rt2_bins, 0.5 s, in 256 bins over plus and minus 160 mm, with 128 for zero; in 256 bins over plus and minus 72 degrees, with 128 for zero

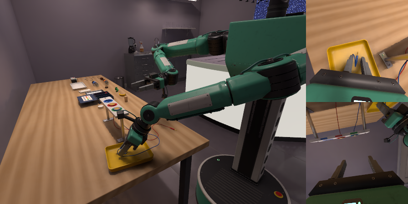R 586 -347 221, 99 -11 -8, 11 99 -1, 70. L 764 -214 26, 43 -41 -80, -68 -74 1, 24. Camera 981 258 432, -58 -72 -37, -77 63 -3

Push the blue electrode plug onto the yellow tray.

0 128 128 128 128 128 128 93 107 148 176 128 127 128 145
